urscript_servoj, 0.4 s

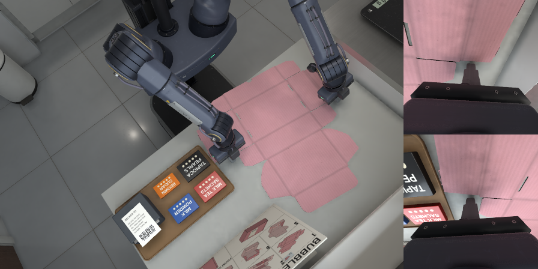R joints -10 48 -4 92 -32 36 30, 552 -149 14, 18 0 -98, 0 100 0, 0. L joints -5 55 -13 73 -35 46 21, 622 279 15, 17 27 -95, -2 96 27, 0. Torso joints 478. Base. Camera 821 -305 1051, -37 12 -92, 61 78 -14
servoj([-0.1671, 0.8410, -0.0756, 1.6041, -0.5507, 0.6213, 0.5259]) # right
rq_move(255) # right
servoj([-0.0907, 0.9621, -0.2194, 1.2760, -0.6157, 0.8046, 0.3629]) # left
rq_move(255) # left
set_torso([0.478])
set_base([0.000, 0.000, 0.0000])

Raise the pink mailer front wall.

servoj([-0.2304, 0.7939, -0.1141, 1.7412, -0.5711, 0.5564, 0.6027]) # right
rq_move(254) # right
servoj([-0.1130, 0.8622, -0.2676, 1.4864, -0.6553, 0.6981, 0.4165]) # left
rq_move(252) # left
